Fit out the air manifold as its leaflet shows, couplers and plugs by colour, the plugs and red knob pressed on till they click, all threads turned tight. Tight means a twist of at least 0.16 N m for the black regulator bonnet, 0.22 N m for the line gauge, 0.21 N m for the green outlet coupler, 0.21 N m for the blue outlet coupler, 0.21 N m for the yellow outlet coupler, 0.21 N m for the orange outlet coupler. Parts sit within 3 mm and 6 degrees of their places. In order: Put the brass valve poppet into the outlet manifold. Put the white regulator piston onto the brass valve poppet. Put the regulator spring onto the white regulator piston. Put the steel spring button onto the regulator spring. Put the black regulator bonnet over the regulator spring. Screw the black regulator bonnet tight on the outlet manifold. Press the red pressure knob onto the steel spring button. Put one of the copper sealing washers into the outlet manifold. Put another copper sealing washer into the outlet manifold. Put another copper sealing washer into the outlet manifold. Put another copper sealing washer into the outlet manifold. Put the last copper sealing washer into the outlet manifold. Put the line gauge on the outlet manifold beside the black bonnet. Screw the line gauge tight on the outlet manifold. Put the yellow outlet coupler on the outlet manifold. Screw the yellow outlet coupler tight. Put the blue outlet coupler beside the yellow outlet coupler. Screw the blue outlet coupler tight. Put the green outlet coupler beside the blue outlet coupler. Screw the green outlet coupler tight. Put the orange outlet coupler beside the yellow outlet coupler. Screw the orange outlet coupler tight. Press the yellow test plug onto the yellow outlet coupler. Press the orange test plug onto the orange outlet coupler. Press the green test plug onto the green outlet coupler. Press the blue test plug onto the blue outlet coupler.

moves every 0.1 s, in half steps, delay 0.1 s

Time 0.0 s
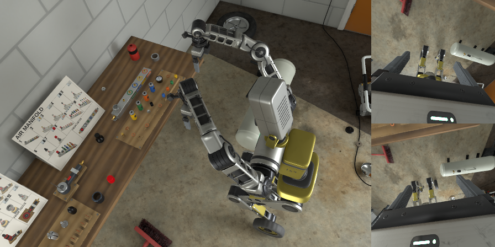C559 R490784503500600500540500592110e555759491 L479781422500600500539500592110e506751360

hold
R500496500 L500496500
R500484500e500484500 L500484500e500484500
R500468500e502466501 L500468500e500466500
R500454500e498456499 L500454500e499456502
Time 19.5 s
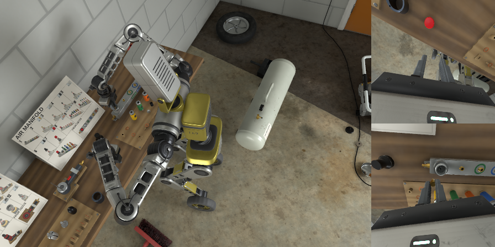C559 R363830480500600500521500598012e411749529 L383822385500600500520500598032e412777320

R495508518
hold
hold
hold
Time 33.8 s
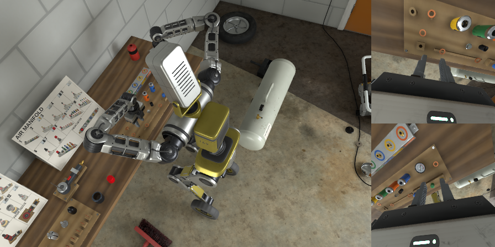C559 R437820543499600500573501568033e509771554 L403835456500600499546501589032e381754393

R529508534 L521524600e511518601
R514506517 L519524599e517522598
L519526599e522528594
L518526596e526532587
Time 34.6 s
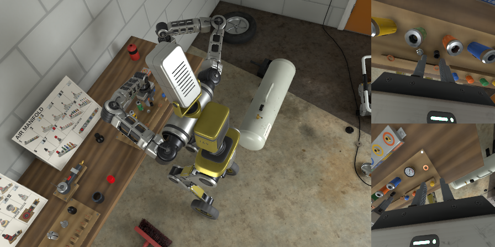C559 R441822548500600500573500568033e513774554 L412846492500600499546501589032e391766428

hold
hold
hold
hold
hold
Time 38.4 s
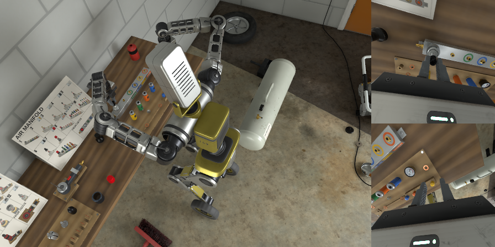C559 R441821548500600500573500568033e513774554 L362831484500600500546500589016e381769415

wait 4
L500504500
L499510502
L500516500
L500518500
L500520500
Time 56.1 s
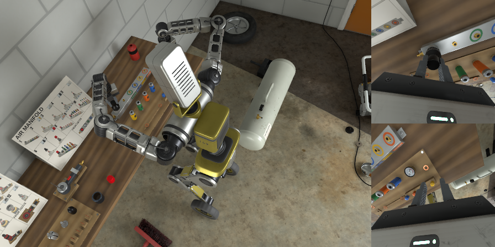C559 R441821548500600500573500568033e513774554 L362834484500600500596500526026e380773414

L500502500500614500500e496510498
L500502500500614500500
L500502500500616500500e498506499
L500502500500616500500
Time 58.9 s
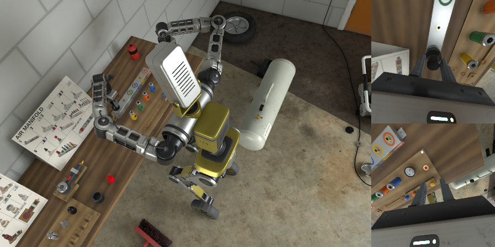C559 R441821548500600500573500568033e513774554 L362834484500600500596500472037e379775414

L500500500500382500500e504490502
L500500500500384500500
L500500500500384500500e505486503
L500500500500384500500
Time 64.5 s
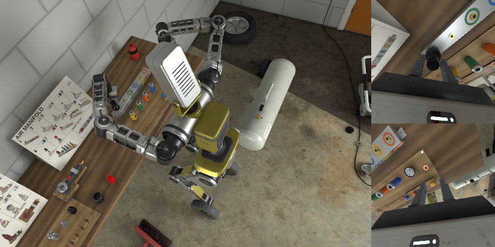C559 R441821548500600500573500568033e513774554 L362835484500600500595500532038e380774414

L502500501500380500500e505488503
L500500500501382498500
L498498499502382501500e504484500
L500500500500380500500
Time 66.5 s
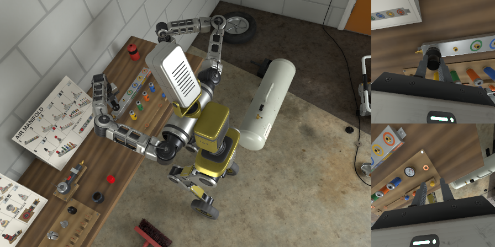C559 R441821548500600500573500568033e513774554 L362835484500600500588500548026e379774414

L500500500500620500500
L500500500500620500500
L500500500500620500500e498508499
L500500500500620500500
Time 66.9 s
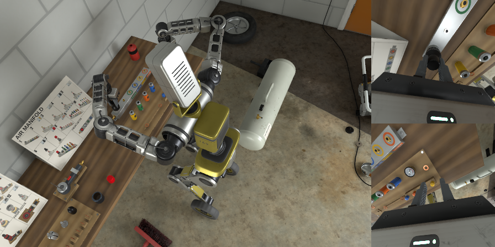C559 R441822548500600500573500568033e513774554 L362835484500600500592500461026e379776414

L500500500500618500500
L500500500500618500500e498506499
L502500501500620500500
L502500501500620500500
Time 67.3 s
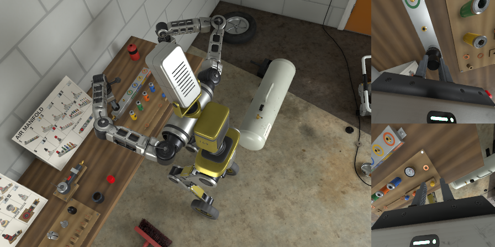C559 R441821548500600500573500568033e513774554 L362835484500600500527500404026e378778414

L500500500500620500500e499506497
L500500500500620500500
L500500500500618500500
L500500500500618500500e500504500
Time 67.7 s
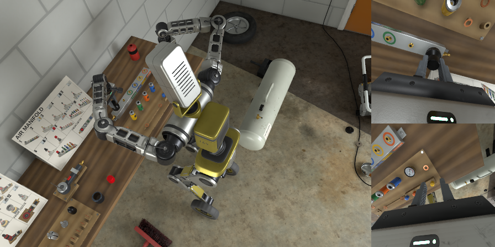C559 R441822548500600500573500568033e513774554 L362835484501600500442500419026e378780414

L500500500500612500500
L500500500500570500500
L500500500500524500500
hold
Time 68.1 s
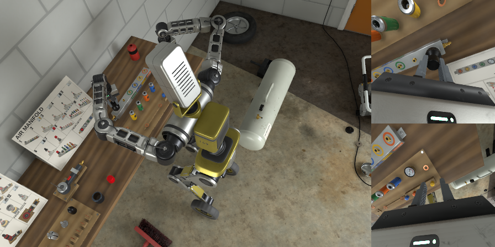C559 R441822548500600500573500568033e513774554 L362835484501600500408500460026e378781414

hold
L500500500500450500512
L500500500500402500500e501492498
L500500500500382500500
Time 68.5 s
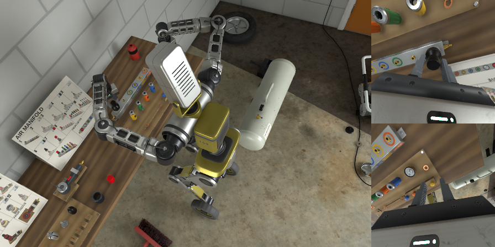C559 R441821548500600500573500568033e513774554 L362835484501600500428500430038e378780414

L500498500500380500500e502488496
L501500498500382500500
L500500500500382500500
L500500500500380500500e502492501
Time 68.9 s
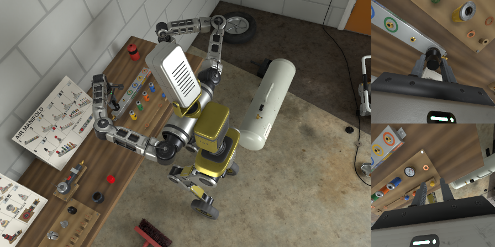C559 R441821548500600500573500568033e513774554 L362835484500600500510500400038e378779413

L500500500500380500500
L500500500500382500500e504486502
L500500500500382500500
L502498501500380500500
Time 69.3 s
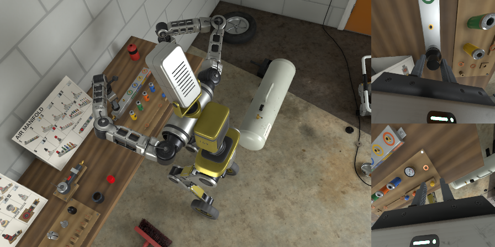C559 R441821548500600500573500568033e513774554 L362835484500600500584501445038e379776414

L500500500500380500500e504492502
L500500500501382498500
L500500500501382498500e504488502
L500500500500380500500
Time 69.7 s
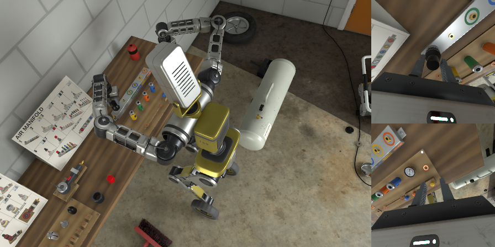C559 R441821548500600500573500568033e513774554 L362835484500600500595500531038e379774414

L500500500500380500500
L500500500500382500500e505488503
L500500500500382500500
L500500500500380500500e505488503
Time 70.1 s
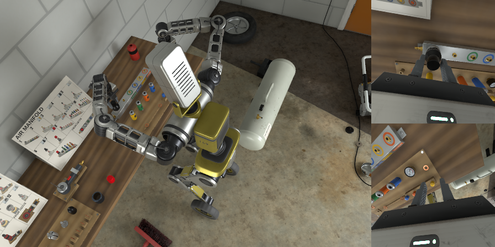C559 R441822548500600500573500568033e513774554 L362835484499600500535500594038e380772415

L500500500501380498500
L500500500500382500500e507484504
L500500500500382500500
L500498500500380500500
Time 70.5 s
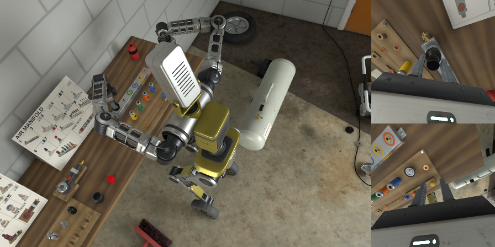C559 R441821548500600500573500568033e513774554 L362835484500600500448500586038e382769416

L500500500500396500462e508486502
L500500500500480500500
L500500500500570500500
L500500500500612500500e494512494
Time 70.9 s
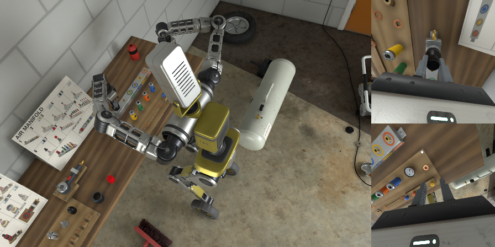C559 R441822548500600500573500568033e513774554 L362835484500600499434501575027e382769416

L500500500500620500500
L500500500500620500500
L500500500500620500500e496510495
L500500500500618500500
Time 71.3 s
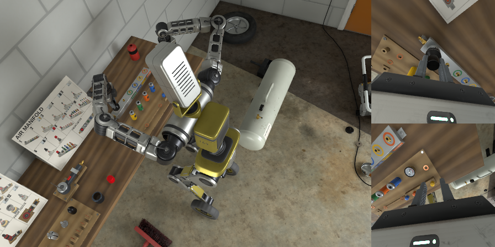C559 R441822548500600500573500568033e513774554 L362835484500600500518500598026e381771415

L500500500500618500500
L500500500500620500500e496508498
L500500500500620500500
L500500500500618500500
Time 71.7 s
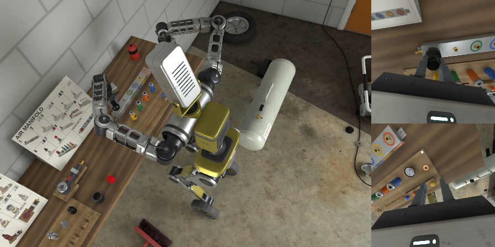C559 R441821548500600500573500568033e513774554 L362835484500600500588500547026e380774414

L500500500500618500500e496510498
L500500500500620500500
L500500500500620500500
L500500500500620500500e498506499
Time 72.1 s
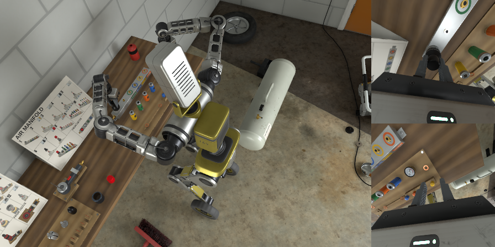C559 R441821548500600500573500568033e513774554 L362835484500600500592500461026e379777414

L500500500500620500500
L500500500500618500500
L500500500500618500500e499506497
L500500500500620500500
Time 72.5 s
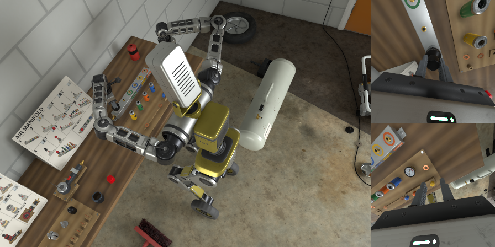C559 R441822548500600500573500568033e513774554 L362835484500600500527500404026e378778413

L500500500500620500500
L500500500500618500500e500502500
L500500500500618500500
L500500500500620500500
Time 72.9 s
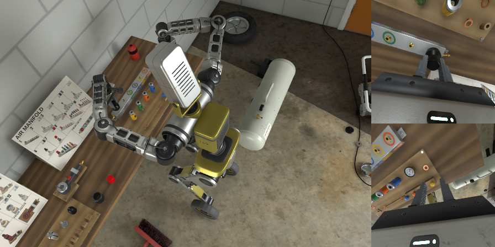C559 R441821548500600500573500568033e513774554 L362835484501600500442500419026e378779414

L500500500500612500500
L500500500500570500500
hold
L500500500500504500500
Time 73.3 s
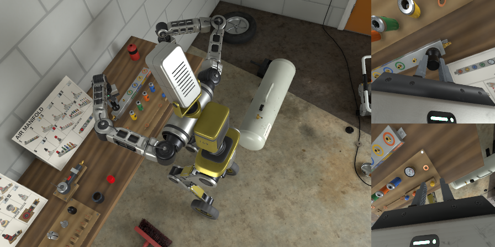C559 R441821548500600500573500568033e513774554 L362835484501600500409500460026e378781414

hold
hold
L500500500500452500511e501492498
L500500500500404500500
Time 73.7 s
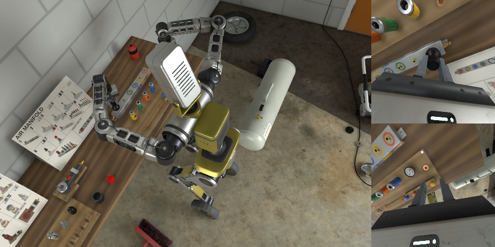C559 R441821548500600500573500568033e513774554 L362835484501600500415500448032e378781414

L500500500500388500500e502488501
L500500500500386500500
L500498500500386500500
L500500500500386500500e501492503
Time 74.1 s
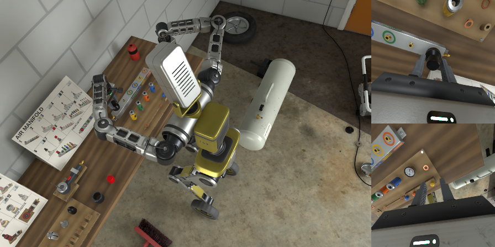C559 R441822548500600500573500568033e513774554 L362835484500600500483500401037e378779413

L500500500500386500500
L502500501500386500500
L500500500500386500500e503490499
L500500500500386500500
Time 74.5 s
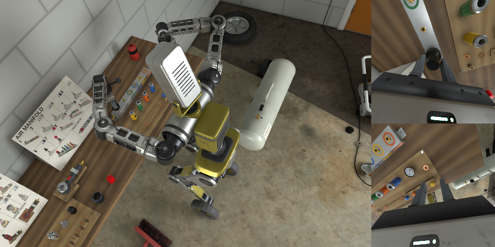C559 R441822548500600500573500568033e513774554 L362835484500600500564500423037e378777413

L500498500500386500500
L500500500500386500500e503492504
L500500500500386500500
L500500500500386500500e505486503
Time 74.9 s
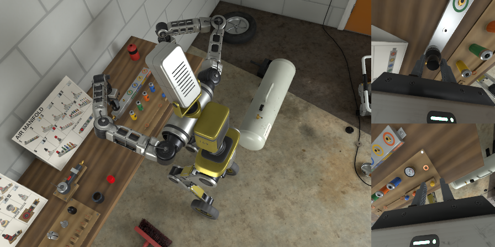C559 R441821548500600500573500568033e513774554 L362835484499600500600501498037e379776414

L500500500501386498500
L500500500501386498500
L500500500500386500500e504488502
L498500499500386500500
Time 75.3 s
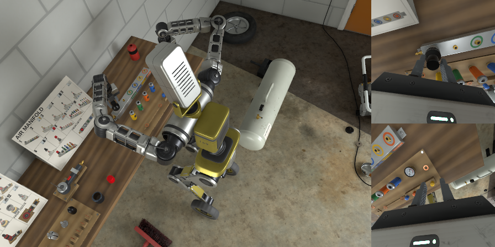C559 R441821548500600500573500568033e513774554 L362835484500600500567500575037e380773414

L500500500500388500500e505486503
L500500500500386500500
L502498501500386500500
L500500500500386500500e507486504
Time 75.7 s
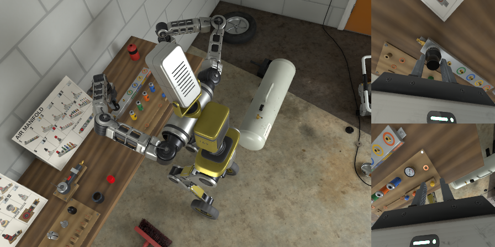C559 R441822548500600500573500568033e513774554 L363835484500600500487500599037e381771415

L500500500500386500500
L500498500500402500462
L500500500500480500500e503496499
L500502500500566500500
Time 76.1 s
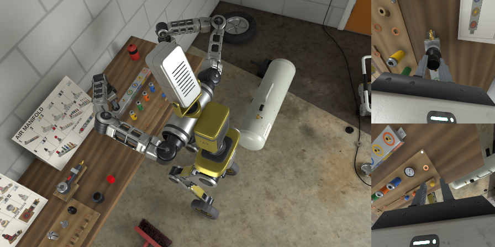C559 R441822548500600500573500568033e513774554 L362835484500600499436500577026e382769416

L500502500500606500500
L500502500500612500500e494512494
L500502500500612500500
L500502500500612500500e496510495
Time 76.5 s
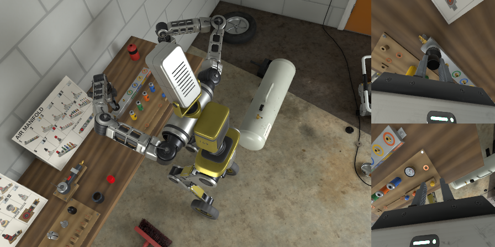C559 R441821548500600500573500568033e513774554 L363835484500600500512500599026e381772415

L500502500500612500500
L500502500500614500500
L500502500500614500500e495512497
L500502500500612500500
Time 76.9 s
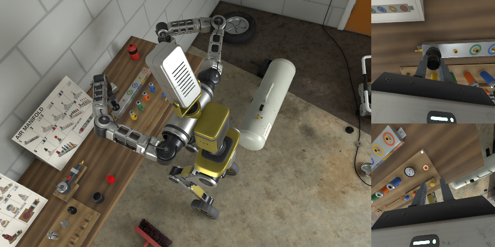C559 R441821548500600500573500568033e513774554 L362835484499600500583500556026e379774414

L500502500500612500500e497506501
L500502500500612500500
L500502500500612500500
L500502500500612500500e497508501
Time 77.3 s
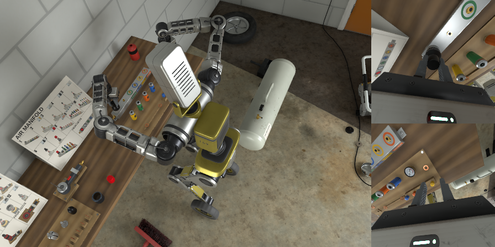C559 R441822548500600500573500568033e513774554 L362835484500600501597500476026e379776413

L500502500500612500500
L502502501500612500500
L502502501500612500500e499506502
L502502501499614502500
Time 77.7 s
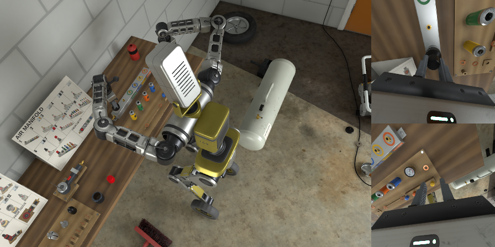C559 R441822548500600500573500568033e513774554 L362835484500600501547500412026e378778413

L502502501499614502500
L500502500500612500500e499506502
L500502500500612500500
L502502501499606502500
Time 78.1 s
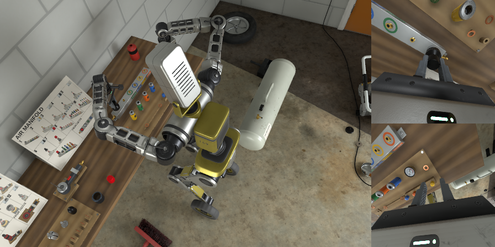C559 R441822548500600500573500568033e513774554 L362835484500600500467500406027e378779414

L503502499500572500500
hold
hold
hold
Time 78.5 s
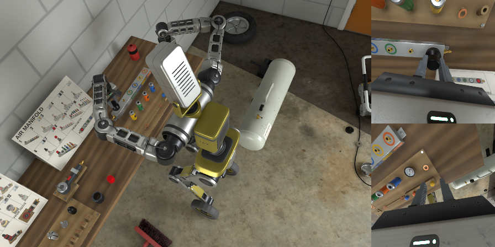C559 R441821548500600500573500568033e513774554 L362835484500600500440500420027e378780414

L500502500500502500511
hold
hold
hold
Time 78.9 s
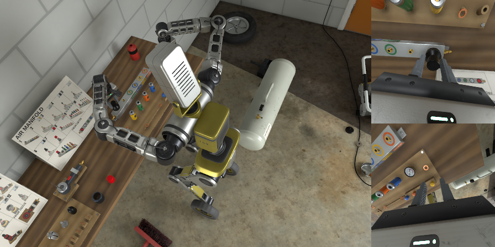C559 R441821548500600500573500568033e513774554 L363836484501600500439500421038e378780414

L500498500
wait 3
L500476500500494500500
L500452496500486500512
L500442475500480500500e498462474
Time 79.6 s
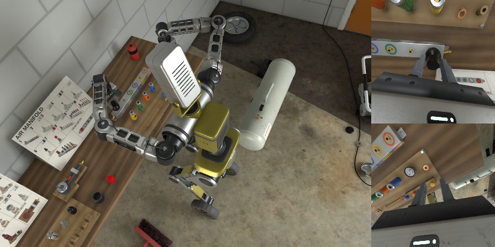C559 R441822548500600500573500568033e513774554 L362832484500600500442500419038e378778413

L501450448500478500500
L501468419500478500500
L502490399500476500500
L500504391500476500500
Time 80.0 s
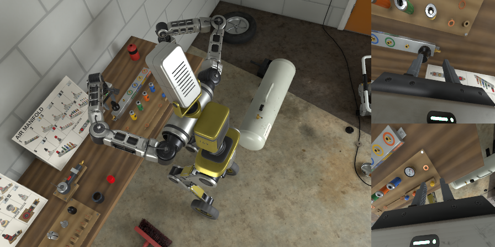C559 R441822548500600500573500568033e513774554 L363823471500600500456500410050e375773396

L500512391498478499500e494502390
L502518392498478499500e502504392
L504522391498476499500e509510396
L503524390499476497500e517518393
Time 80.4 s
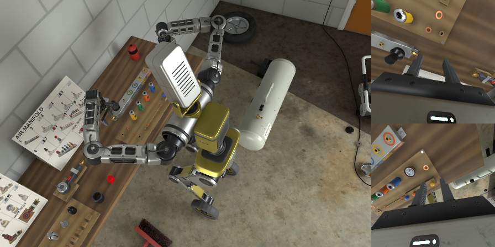C559 R441821548500600500573500568033e513774554 L363826447499600501472500404050e374774372

L502526392499476497500e524520397
L501526394498478499500e531522401
L501528394498478499500e539524403
L502532394498476499500e546528407
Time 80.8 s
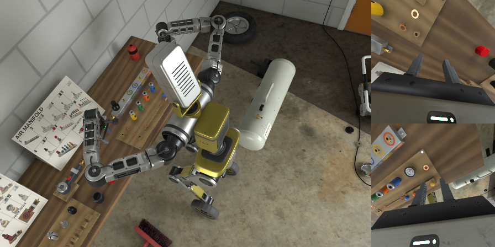C559 R441821548500600500573500568033e513774554 L363831423500600501489501401050e381779350

L502532394500476500500e554528413
L502534394500478500500
L502534396498478499500
L501536401498478499500
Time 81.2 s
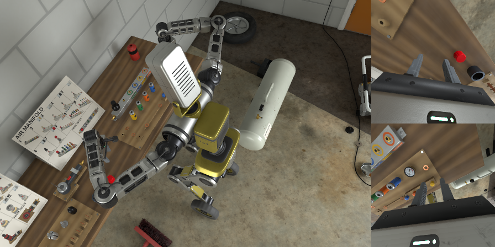C559 R441822548500600500573500568033e513774554 L363838400500600501507501400050e394786332

L501536410498478499500
L500530432500482500500
L500524457500486500500
L500514479
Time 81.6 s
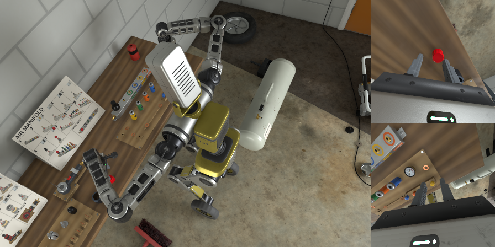C559 R441821548500600500573500568033e513774554 L364845383500600501522501402050e405790323

hold
hold
hold
hold
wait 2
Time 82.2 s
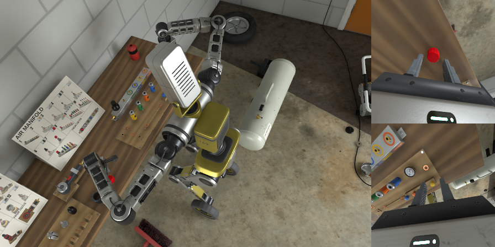C559 R441821548500600500573500568033e513774554 L364847381500600501524500403050e405791322

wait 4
L499516502
L500534500
L498540499
L498534499
L500520500
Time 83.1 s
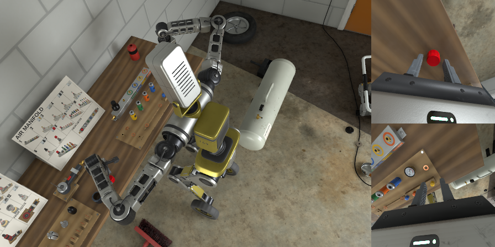C559 R441821548500600500573500568033e513774554 L363853382501600500524500403050e405791323

hold
hold
L500500500499500502460
L500500500500500500460
